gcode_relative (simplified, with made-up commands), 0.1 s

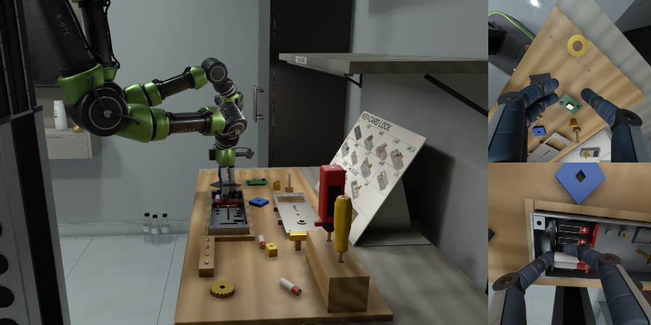R 446 88 52, 0 -4 -100, 20 -98 4, 28, tips 0 -29 145, 12 0 144, -12 32 147. L 472 358 166, -1 0 -100, 82 57 -1, 31, tips 0 25 146, 12 -23 147, -12 -23 147. Base. Camera 438 -1057 465, 5 96 -27, 100 -6 0

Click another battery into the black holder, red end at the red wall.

T1 G91 G1 X0.0 Y0.0 Z0.0 A0.0 B0.0 C0.0 S31.4
T1 M100 (thumb) 0.0 -1.6 0.3
T1 M100 (index) 0.0 1.0 0.0
T1 M100 (middle) 0.0 1.2 0.1
T2 G91 G1 X0.0 Y0.0 Z0.0 A0.0 B0.0 C0.0 S31.1
